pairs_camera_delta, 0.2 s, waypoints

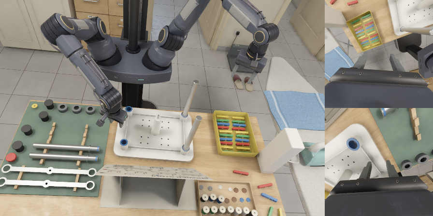R -220 71 1114, -7 50 86, -90 -41 17, 43. L 349 -135 1021, -13 60 79, -89 -42 18, 66. Base. Camera 1061, 13 -60 -79

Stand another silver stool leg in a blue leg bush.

R: position x=-46 y=+19 z=-15 rotation rx=+4.2 ry=+13.5 rz=+10.1 | L: position x=+0 y=+0 z=+0 rotation rx=+0.0 ry=+0.1 rz=+0.0 | base forward=+0 left=+0 turn_left=+0.0
